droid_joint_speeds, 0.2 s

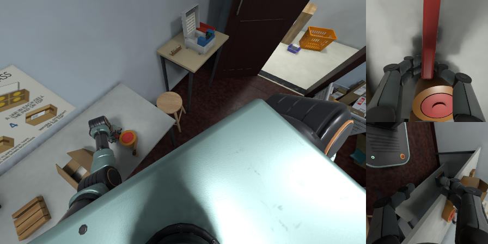R joints -35 9 109 54 -78 -101, 201 -111 70, -3 71 -71, -2 71 71, 50, tips 0 -34 145, 12 33 146, -12 32 147. L joints 27 -7 51 -11 -71 123, 575 191 34, 12 7 -99, 46 -89 0, 16, tips 0 17 145, 12 -16 146, -12 -16 146. Torso joints 840. Base. Camera 105 -34 820, 37 -24 -90, -54 -84 0

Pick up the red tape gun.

[0.00, 0.00, 0.00, 0.00, 0.00, 0.00, 0.60, 0.000, 0.000, 0.000, 0.000, 0.000, 0.000, 0.000, 0.000, 0.000, -0.11, -0.03, 0.51, -0.01, -0.40, -0.07, 0.99, 0.000, 0.000, 0.000, 0.000, 0.000, 0.000, 0.000, 0.000, 0.000, 0.000, 0.000, 0.000, 0.00]
